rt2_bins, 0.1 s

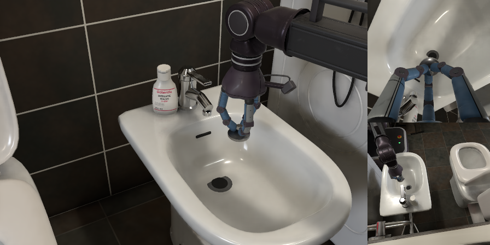R 239 -622 164, 0 0 -100, 97 23 0, 7, tips 0 -9 145, 11 6 145, -12 6 145. Camera 686 -32 680, -38 -73 -57, -88 47 -1

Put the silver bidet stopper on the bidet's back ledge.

0 117 113 128 128 129 124 202 128 128 128 128 128 128 128 128 128
